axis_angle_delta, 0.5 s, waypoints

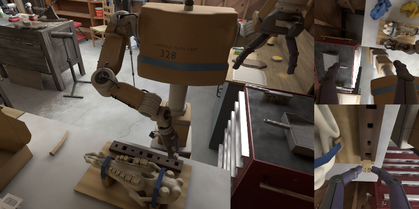R 332 23 112, 7 36 -93, -98 18 -1, 18, tips 0 -17 145, 0 17 146. L 341 229 575, 0 0 -100, 0 -100 0, 126, tips 0 75 146, 0 -74 147. Base. Camera 858 -9 806, -78 -9 -62, -15 99 3

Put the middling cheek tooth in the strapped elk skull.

right position: 3.5 -7.4 8.3; rotation: -0.30 0.92 0.24 0.3; gripper: 0.1; thumb: 0.0 2.4 -1.2; index: 0.0 -3.5 -2.0
left position: 0.0 -0.1 0.0
base: 0.0 0.0 0.0
